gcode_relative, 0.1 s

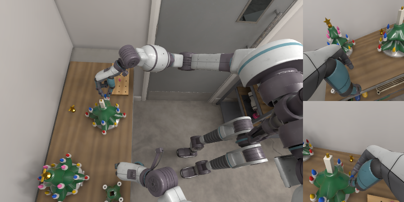R 727 -295 172, 9 41 -91, 98 -21 0, 0, tips 21 43 153, 24 71 155, 9 55 79. L 621 84 155, -2 -24 -97, -100 9 0, 35, tips 21 -20 153, 21 -97 155, 8 -54 93. Base. Camera 614 178 995, -14 -44 -88, -99 12 10

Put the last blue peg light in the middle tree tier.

T1 G91 G1 X0.1 Y0.0 Z-2.0 A0.0 B0.0 C0.0 S0.0
T2 G91 G1 X0.0 Y0.0 Z0.0 A0.0 B0.0 C0.0 S35.1
